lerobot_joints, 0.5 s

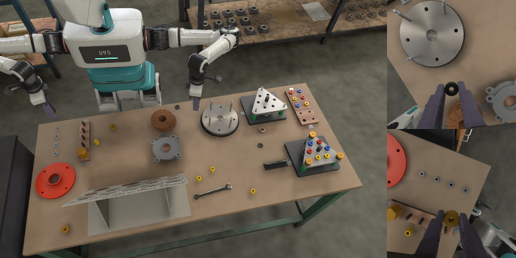R joints 128 64 -110 129 -68 92 -47, 327 -255 166, 0 0 -100, -94 -34 0, 29. L joints 119 86 -99 123 -77 105 -64, 325 385 163, 0 -1 -100, 98 -21 0, 25. Torso joints 296. Base. Camera 1089 319 1157, -54 4 -84, 7 100 0
{"right_j1.pos": 128.1, "right_j2.pos": 64.5, "right_j3.pos": -109.7, "right_j4.pos": 129.5, "right_j5.pos": -68.1, "right_j6.pos": 91.7, "right_j7.pos": -47.1, "right_grip.pos": 22, "left_j1.pos": 119.2, "left_j2.pos": 86.2, "left_j3.pos": -99.5, "left_j4.pos": 122.6, "left_j5.pos": -76.9, "left_j6.pos": 105.2, "left_j7.pos": -64.0, "left_grip.pos": 19, "t1.pos": 296.0, "forward.pos": 0.0, "left.pos": 0.0, "turn_left.pos": 0.0}

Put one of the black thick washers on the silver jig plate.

{"right_j1.pos": 128.2, "right_j2.pos": 64.4, "right_j3.pos": -109.7, "right_j4.pos": 129.5, "right_j5.pos": -68.1, "right_j6.pos": 91.8, "right_j7.pos": -47.1, "right_grip.pos": 0, "left_j1.pos": 116.0, "left_j2.pos": 92.6, "left_j3.pos": -96.4, "left_j4.pos": 104.8, "left_j5.pos": -86.0, "left_j6.pos": 109.3, "left_j7.pos": -89.0, "left_grip.pos": 0, "t1.pos": 296.0, "forward.pos": 0.0, "left.pos": 0.0, "turn_left.pos": 0.0}
